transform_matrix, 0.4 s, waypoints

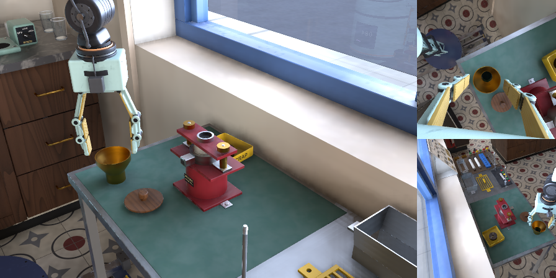R 420 -399 107, 0 0 -100, 84 -54 0, 106. Base. Camera 67 -1357 677, 49 72 -49, 82 -57 -2
matrix: 0.536 0.844 0.001 0.420 0.844 -0.536 0.000 -0.399 0.001 0.001 -1.000 0.107; gripper: 0.106
base: 0.000 0.000 0.000

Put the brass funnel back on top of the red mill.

matrix: 0.538 0.843 -0.001 0.422 0.843 -0.538 0.001 -0.399 0.000 -0.001 -1.000 0.072
